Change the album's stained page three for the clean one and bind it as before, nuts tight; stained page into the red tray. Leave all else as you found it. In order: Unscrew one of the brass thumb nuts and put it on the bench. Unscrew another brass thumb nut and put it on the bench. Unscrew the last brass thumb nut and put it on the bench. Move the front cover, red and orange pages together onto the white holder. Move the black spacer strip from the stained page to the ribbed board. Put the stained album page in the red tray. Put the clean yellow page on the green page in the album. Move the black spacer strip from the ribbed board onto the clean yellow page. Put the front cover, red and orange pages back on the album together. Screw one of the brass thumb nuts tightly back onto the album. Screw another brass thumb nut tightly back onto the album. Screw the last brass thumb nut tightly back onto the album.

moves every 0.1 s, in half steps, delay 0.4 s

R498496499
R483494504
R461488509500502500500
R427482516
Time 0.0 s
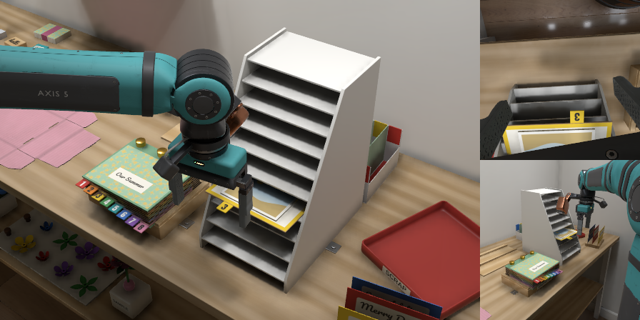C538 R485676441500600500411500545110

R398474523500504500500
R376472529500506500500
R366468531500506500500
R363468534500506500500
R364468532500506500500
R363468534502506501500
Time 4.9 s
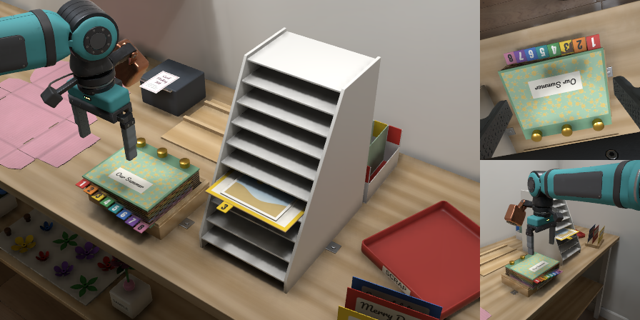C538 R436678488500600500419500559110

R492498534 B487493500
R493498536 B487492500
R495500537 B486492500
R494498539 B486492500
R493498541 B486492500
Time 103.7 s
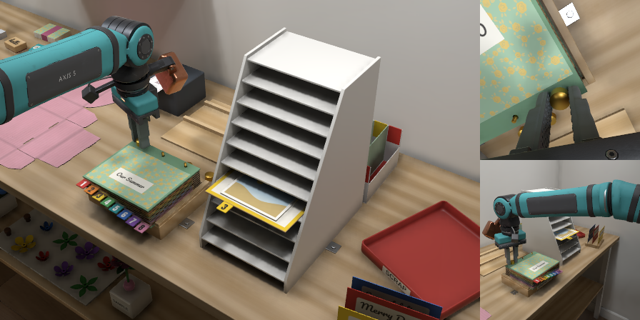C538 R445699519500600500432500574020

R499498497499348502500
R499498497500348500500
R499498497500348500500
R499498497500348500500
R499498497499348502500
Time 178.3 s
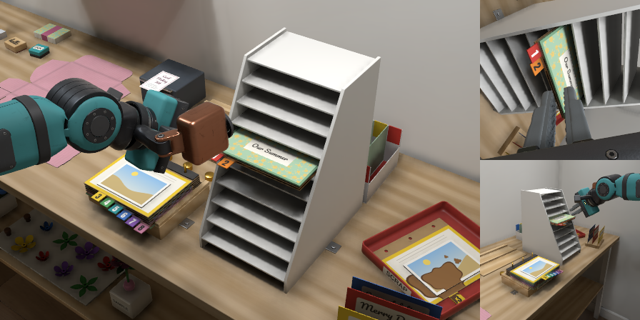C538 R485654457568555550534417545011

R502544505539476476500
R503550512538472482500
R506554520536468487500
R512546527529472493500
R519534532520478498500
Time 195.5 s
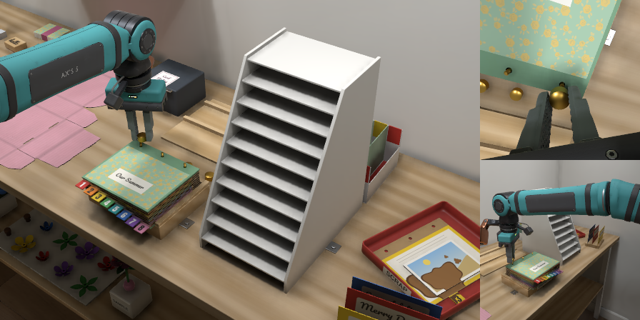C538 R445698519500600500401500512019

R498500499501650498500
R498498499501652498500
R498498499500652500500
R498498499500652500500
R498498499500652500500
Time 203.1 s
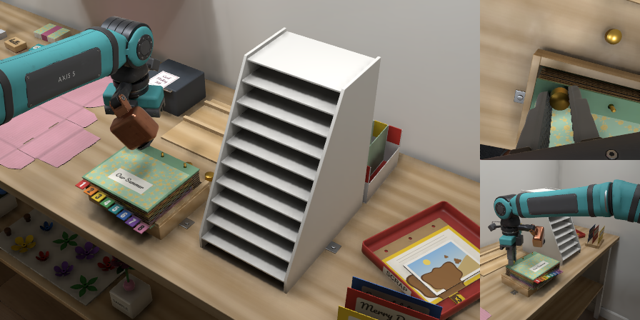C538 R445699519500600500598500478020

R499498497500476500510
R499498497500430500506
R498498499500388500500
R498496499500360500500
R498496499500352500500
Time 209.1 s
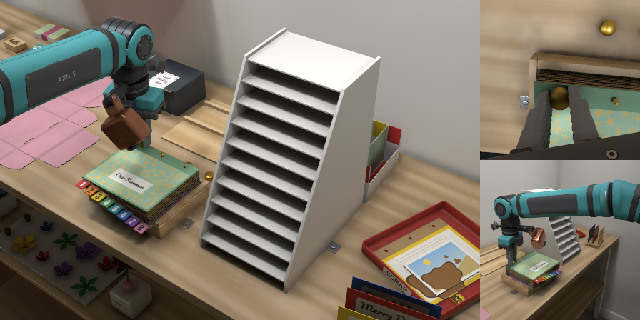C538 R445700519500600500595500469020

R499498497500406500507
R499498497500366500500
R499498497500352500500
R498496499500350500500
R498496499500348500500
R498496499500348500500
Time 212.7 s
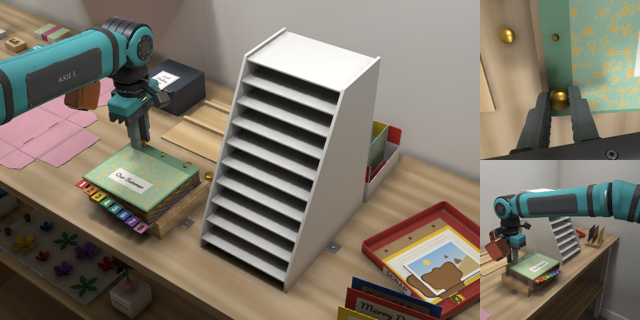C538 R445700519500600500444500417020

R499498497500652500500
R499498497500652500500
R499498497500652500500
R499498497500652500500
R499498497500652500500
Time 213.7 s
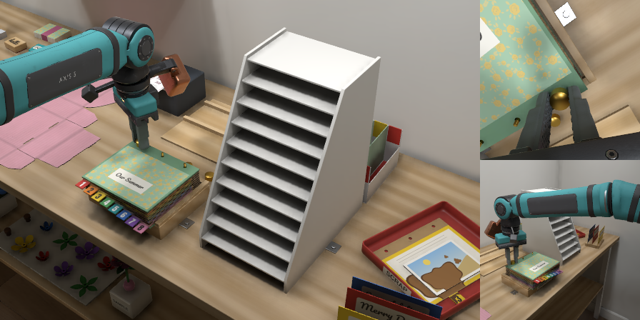C538 R445700519500600500456500590020

R498498499500652500500
R498498499500652500500
R498498499500652500500
R498498499500652500500
R498498499500644500500
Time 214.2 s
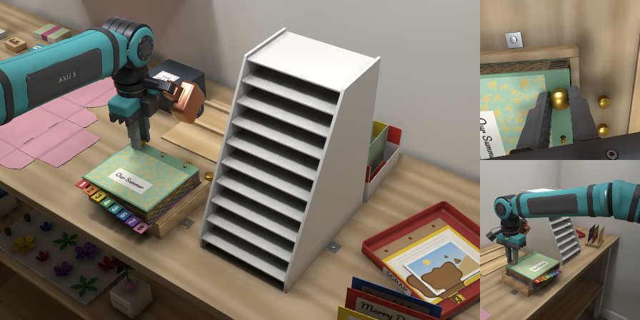C538 R445700519500600500564500577020

R498498499500606500500
R498498499500560500500
hold
hold
hold
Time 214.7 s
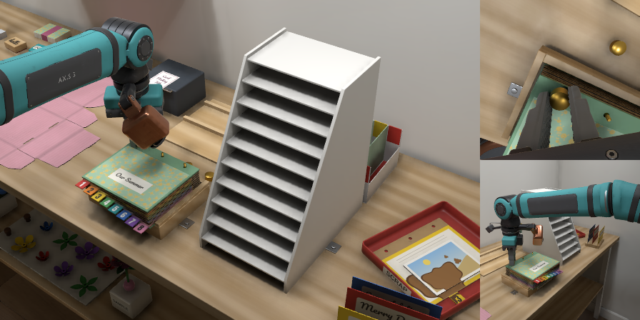C538 R445700519500600500600500495020

hold
R498498499500454500510
R498498499500408500506
R501496498500368500500
R501496498500352500500
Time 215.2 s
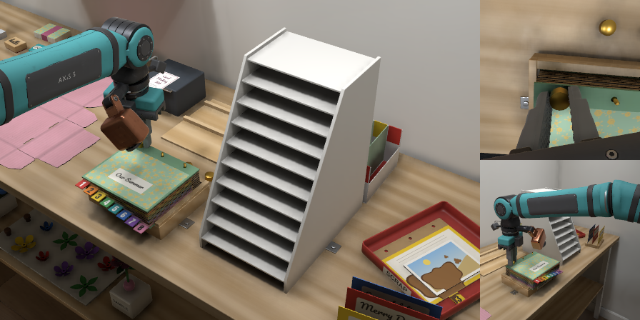C538 R445700519500600500595500469020

R499496497500348500500
R499498497500348500500
R499498497500348500500
R499498497500348500500
R498498499500348500500
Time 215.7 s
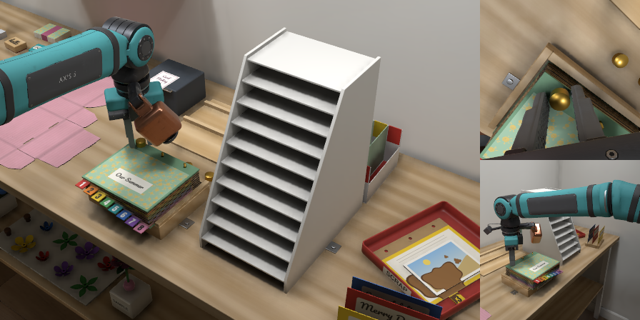C538 R445700519500600500594500535026

R498496499500348500500
R498496499502348501500
R499496497502348501500
R499498497502348501500
R499498497502348501500
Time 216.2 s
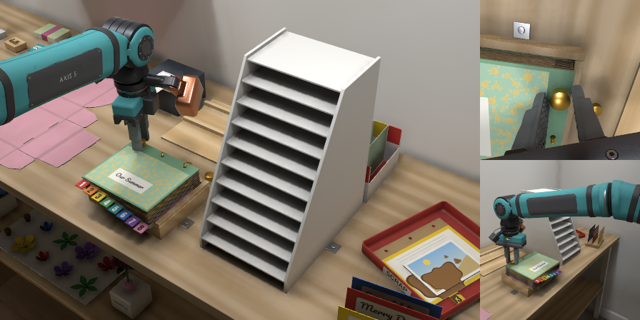C538 R445700519500600499516501599026

R501498498500348500500
R501498498500348500500
R500496500500348500500
R498498499500348500500
R498496499500348500500
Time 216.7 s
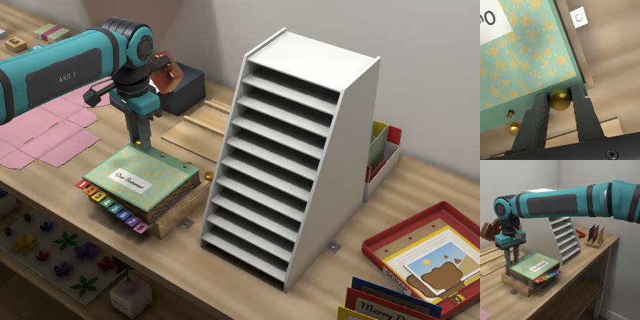C538 R445700519500600500416500555026

R499498497499348502500
R499496497499350502500
R501498498499350502500
R498498499499348502500
R498498499500348500500
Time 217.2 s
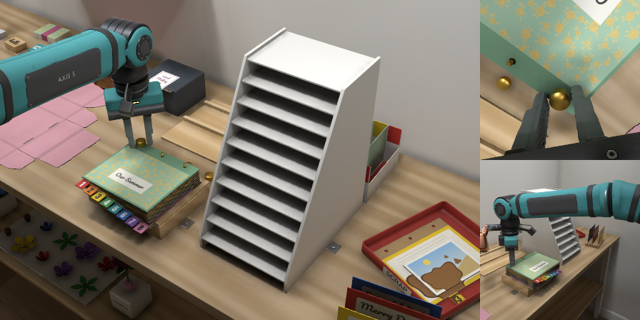C538 R445700519501600500406501465026

R498498499500348500500
R499498497500364500500
R499496497500440500500
R501498498500532500474
R498496499500606500500
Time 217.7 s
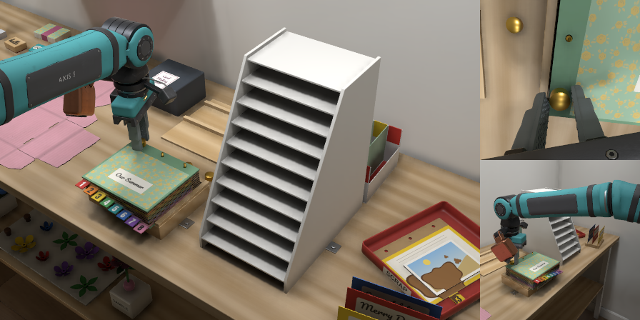C538 R445700519500600500483500401026

R498498499500640500500
R498498499500650500500
R498498499500652500500
R500498500500652500500
R500498500500652500500
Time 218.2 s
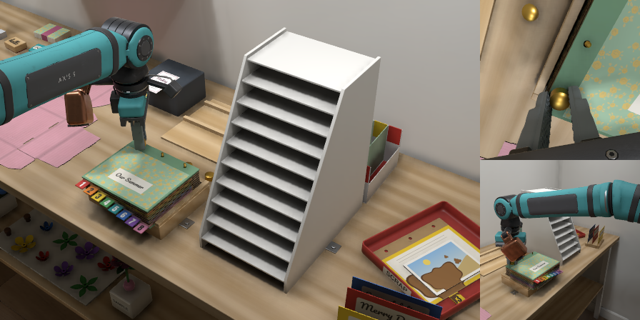C538 R445700519500600500483500402020

R500498500500652500500
R499498497500652500500
R499498497501652498500
R499498497501652498500
R499498497501652498500
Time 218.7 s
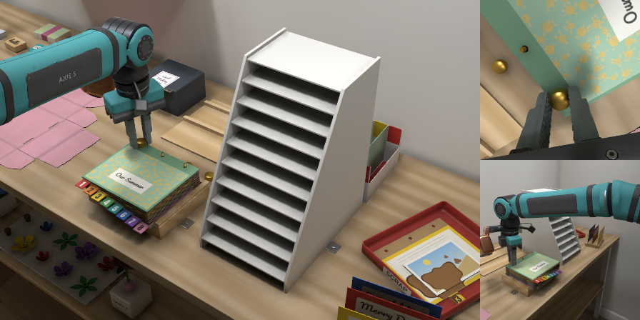C538 R445700519500600500410500456020

R499498497501652498500
R499498497501652498500
R499498497500652500500
R499498497500652500500
R499498497500652500500
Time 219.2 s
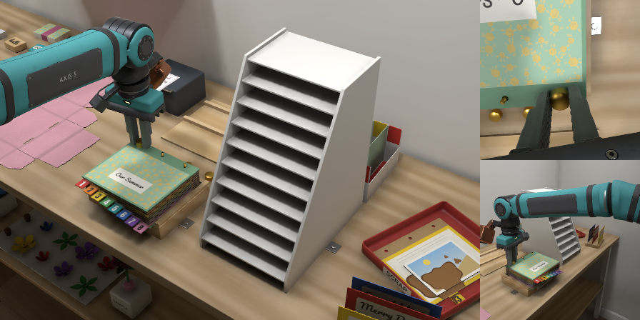C538 R445700519500600500417500556020

R499498497500652500500
R498498499498652499500
R498498499498652499500
R498498499500652500500
R499498497500652500500
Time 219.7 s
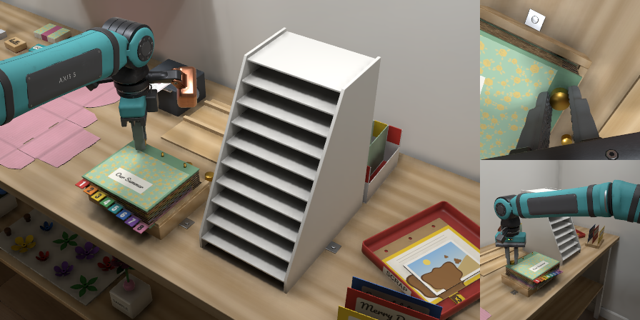C538 R445700519500600500506500600020

R499498497500652500500
R499498497500652500500
R499498497500644500500
R499498497500606500500
R498498499500560500500
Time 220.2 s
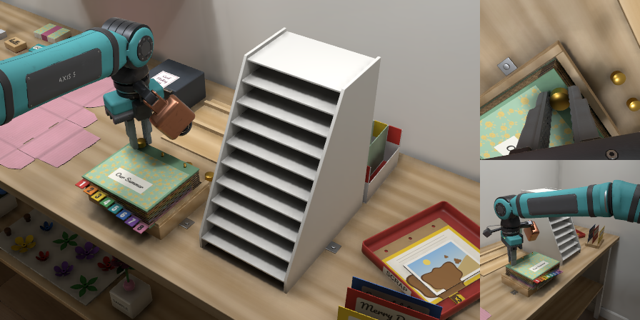C538 R445700519500600500590500545020

hold
hold
hold
hold
R499498497500454500510
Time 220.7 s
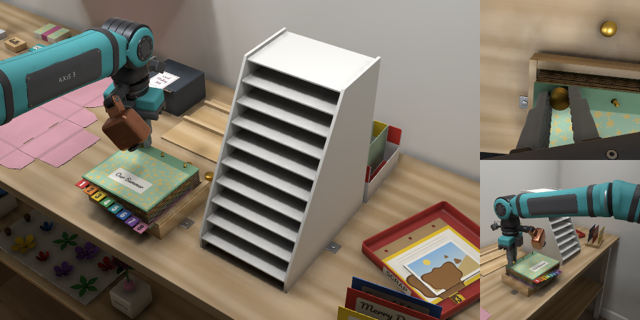C538 R445700519500600500595500470020

R499498497500408500506
R499498497500368500500
R498496499500352500500
R498496499500348500500
R498496499500348500500
R499498497500348500500
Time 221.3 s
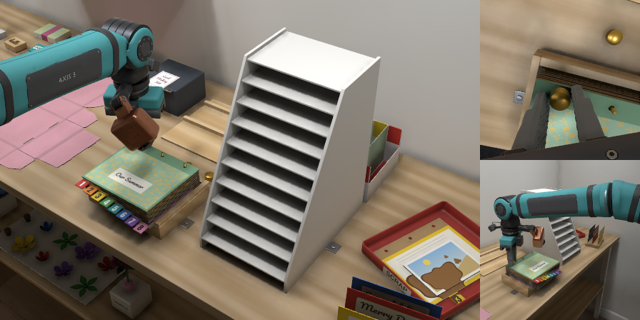C538 R445700519500600500600500505026

R499498497500348500500
R499498497500348500500
R500498500500348500500
R500496500502348501500
R501496498502348501500
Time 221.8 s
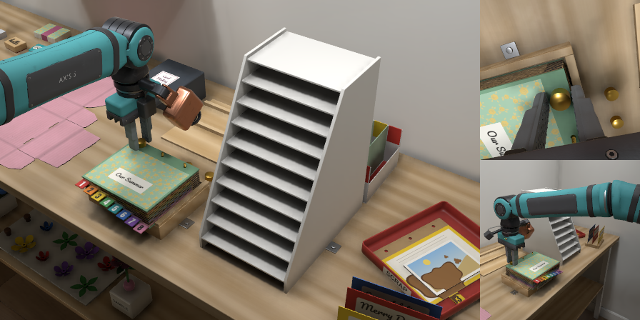C538 R445700519500600500546500589026

R499496497502348501500
R499498497500348500500
R498498499500348500500
R498498499500348500500
R499496497502348501500
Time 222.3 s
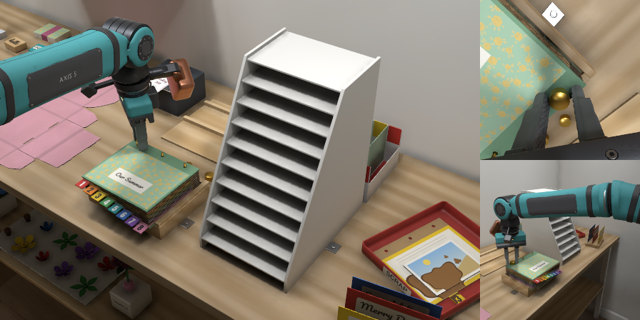C538 R445700519500600500455500589026

R499496497502348501500
R499498497499348502500
R500498500500348500500
R500498500500348500500
R500498500500348500500
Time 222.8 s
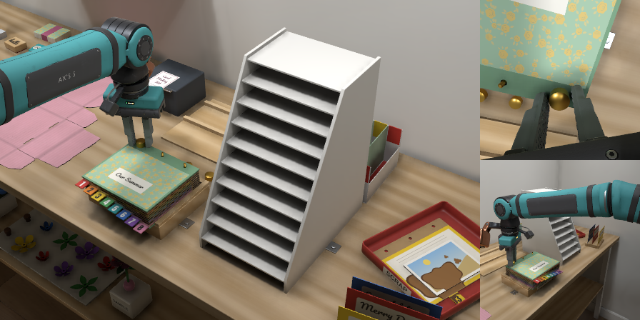C538 R445700519501600500400501506026

R499496497500348500500
R499498497497348501500
R499498497497350501500
R498498499498364499500
R498498499500442500500
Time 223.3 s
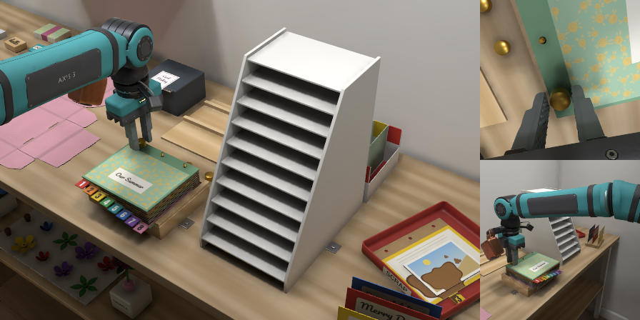C538 R445700519501600500445501417026

R498496499500532500474
R499496497500606500500
R501498498500640500500
R501498498500650500500
R499498497500652500500
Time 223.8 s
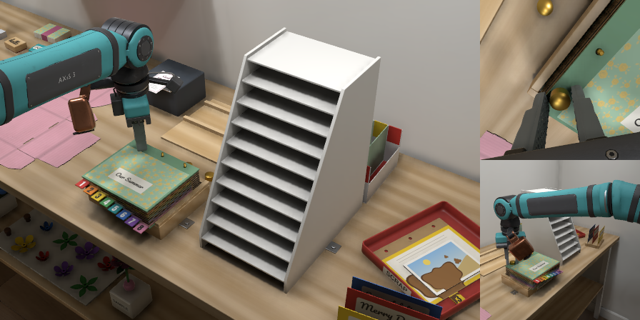C538 R445700519500600500524500403024

R499498497500652500500
R499498497500652500500
R499498497501652498500
R499498497501652498500
R499498497501652498500
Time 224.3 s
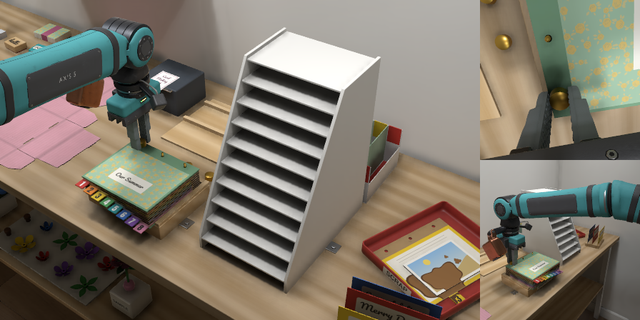C538 R445700519500600500428500431019

R499498497501652498500
R499498497500652500500
R499498497500652500500
R499498497500652500500
R499498497498652499500
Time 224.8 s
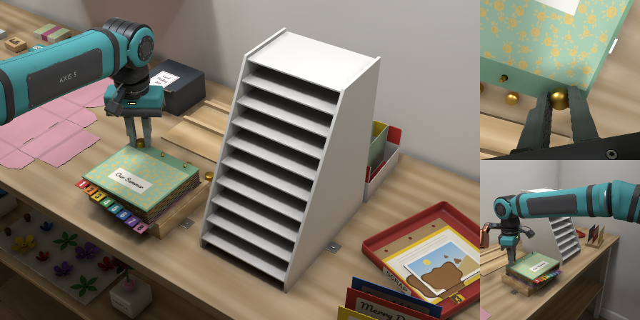C538 R445700519500600500404500527019

R499498497498652499500
R499498497498652499500
R498498499498652499500
R498498499498652499500
R498498499498652499500
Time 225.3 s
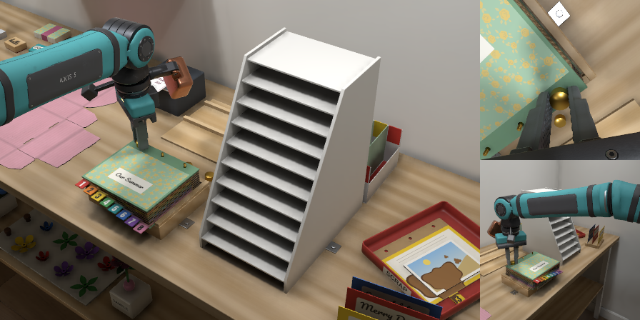C538 R445700519500600500465500594019

R498498499498652499500
R498498499500652500500
R498498499500652500500
R498498499500652500500
R498498499500644500500
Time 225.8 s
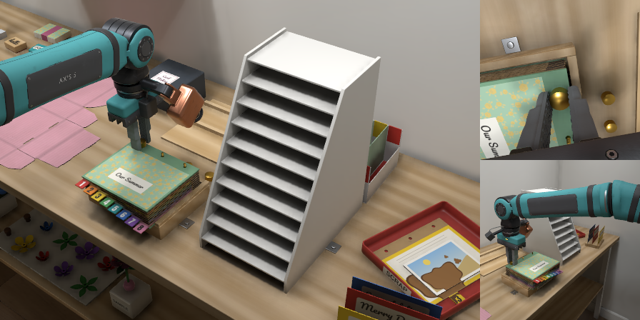C538 R445700519500600500564500577019

R498498499500606500500
hold
hold
R500496500500506500500
hold
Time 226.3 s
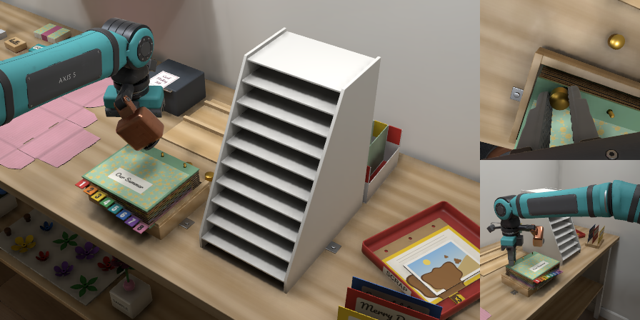C538 R445700519500600500599500485019

hold
hold
R499496497500454500510
R499496497500406500507
R499496497500366500500
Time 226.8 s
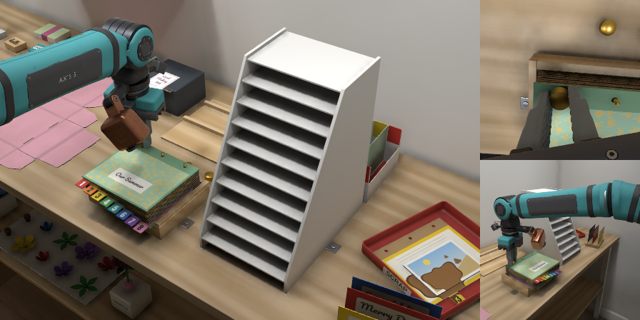C538 R445700519500600500595500468019

R498498499500352500500
R498498499500350500500
R498498499500348500500
R499498497500348500500
R499498497500348500500
R499498497502348501500
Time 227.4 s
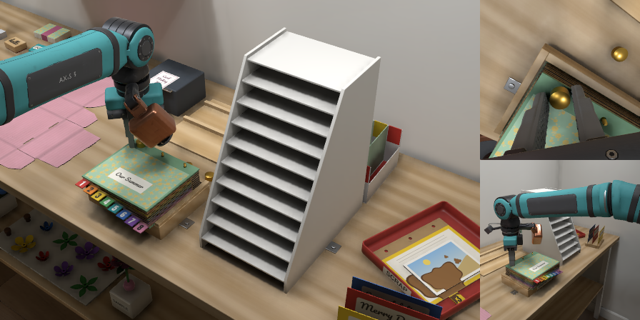C538 R445700519500600500597500525026

R498498499502348501500
R499496497502348501500
R499496497500348500500
R499496497500348500500
R498498499500348500500
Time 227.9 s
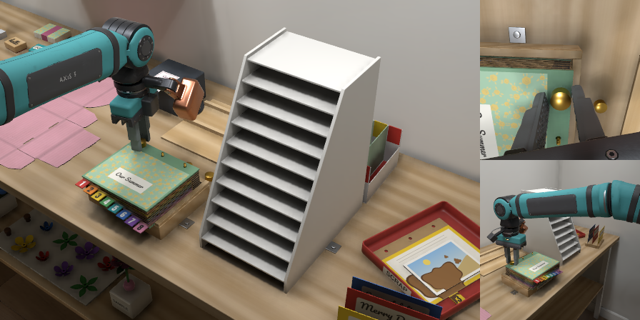C538 R445700519500600499527501596026

R500498500502348501500
R500498500502348501500
R501498498500348500500
R499498497500348500500
R499498497500348500500
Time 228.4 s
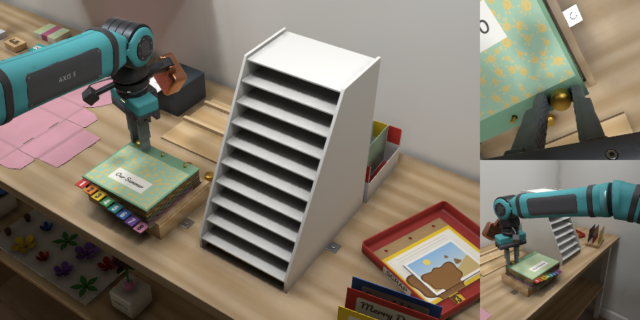C538 R445700519500600499430501571026

R498496499499348502500
R498496499499348502500
R498496499499348502500
R499498497500348500500
R501498498500348500500
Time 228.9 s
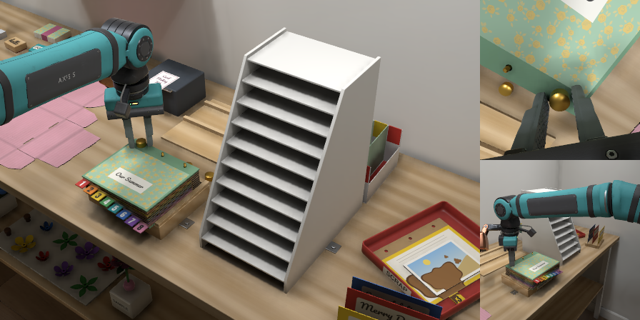C538 R445700519501600500403501475026

R501498498500348500500
R500498500500364500500
R498498499500442500500
R498498499500532500474
R499498497498606499500
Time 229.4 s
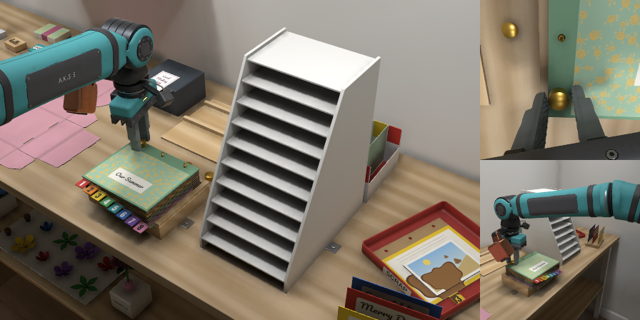C538 R445700519500600500483500401026

R499498497500640500500
R499498497500650500500
R499498497500652500500
R499498497500652500500
R499498497500652500500
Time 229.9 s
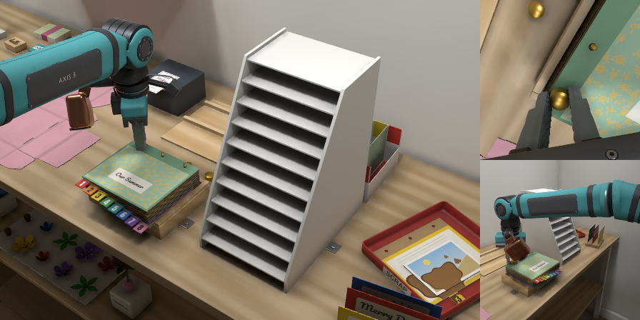C538 R445700519500600500503500400020

R499498497500652500500
R499498497500652500500
R499498497500652500500
R499498497500652500500
R499498497500652500500
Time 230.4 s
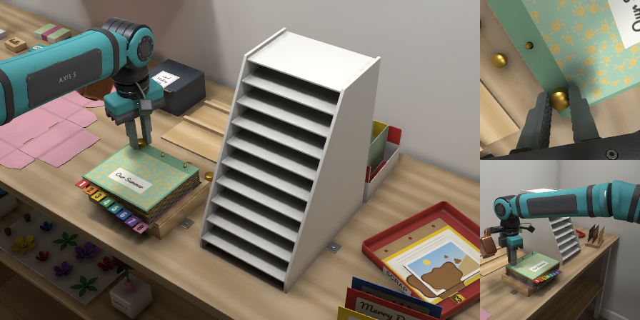C538 R445700519500600500410500456020

R499498497500652500500
R499498497500652500500
R499498497500652500500
R499498497500652500500
R499498497500652500500
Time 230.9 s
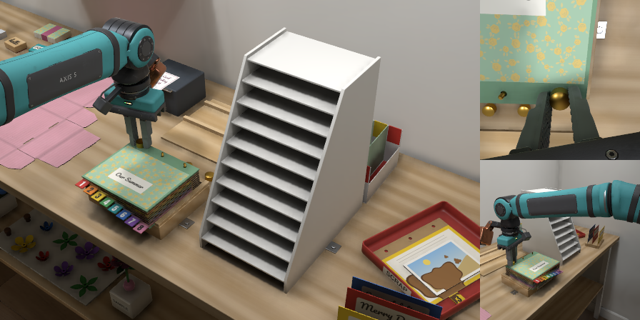C538 R445700519500600500411500547020

R498498499498652499500
R498498499498652499500
R498498499498652499500
R498498499500652500500
R498498499500652500500
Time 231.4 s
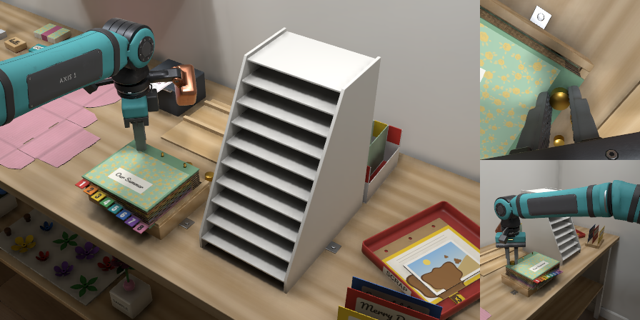C538 R445700519500600500496500600020

R498498499500652500500
R498498499500652500500
R498496499500644500500
R498496499500606500500
R498496499500560500500
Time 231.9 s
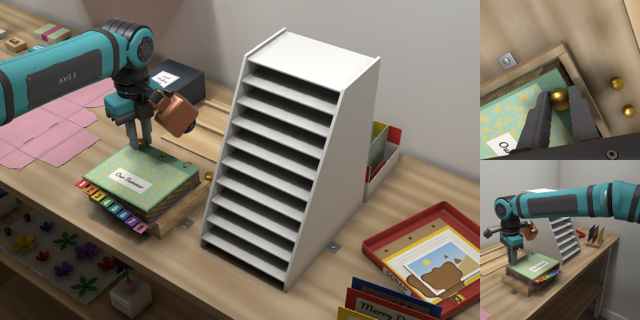C538 R445700519500600500584500554020

hold
hold
hold
hold
R499496497500454500510
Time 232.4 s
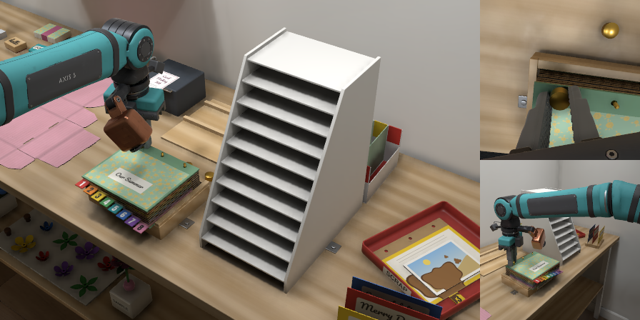C538 R445700519500600500596500471020

R499496497500408500506
R501498498500368500500
R501498498500352500500
R500498500500348500500
R498498499500348500500
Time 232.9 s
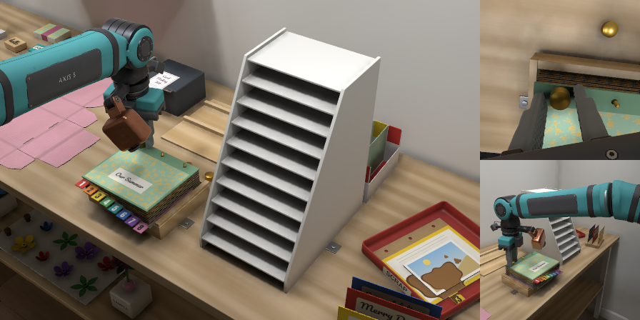C538 R445700519500600500598500478030

R498498499500348500500
R499498497500348500500
R499498497500348500500
R499496497500348500500
R498496499502348501500
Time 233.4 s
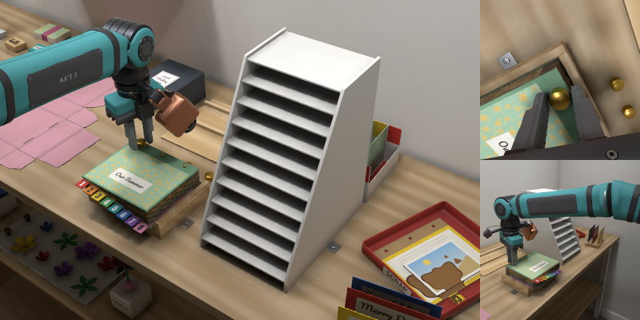C538 R445700519500600500571500570026

R498496499502348501500
R499498497502348501500
R499498497502348501500
R499498497500348500500
R498498499500348500500
